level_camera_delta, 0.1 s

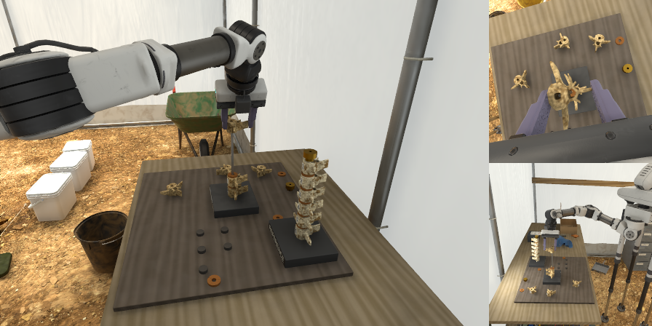R -16 252 730, -8 88 47, 98 0 18, 55. Base. Camera 502, 0 45 89, 100 0 0

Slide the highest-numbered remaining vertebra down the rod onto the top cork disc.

R500517499500500500490 B500500500
